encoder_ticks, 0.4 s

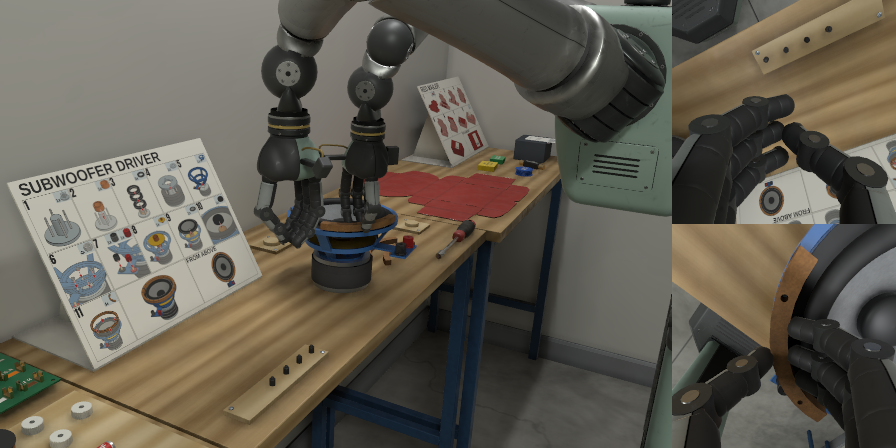R joints 116 -3 -115 99 -61 21 -123, 452 67 1013, 2 -2 -100, 71 -71 3, 9, tips 0 -17 145, 23 12 147, 0 10 147, -23 15 147. L joints 129 51 -129 118 -74 17 31, 465 299 1054, -1 1 -100, 50 86 0, 0, tips 0 7 144, 23 -2 145, 0 -7 148, -23 -2 145. Torso joints 783. Base. Camera -15 1076 1380, 43 -84 -32, -88 -47 3
3373,2010,736,3174,1352,2287,645,9,0,-17,145,23,12,147,0,10,147,-23,15,147,3517,2631,582,3391,1206,2247,2397,0,0,7,144,23,-2,145,0,-7,148,-23,-2,145,783,0,0,2048

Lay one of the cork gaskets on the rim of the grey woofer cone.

3373,2010,736,3174,1352,2287,645,7,0,-16,145,23,12,147,0,10,147,-23,15,147,3517,2631,582,3390,1206,2247,2397,0,0,7,143,23,-3,146,0,-3,146,-23,-2,146,783,0,0,2048
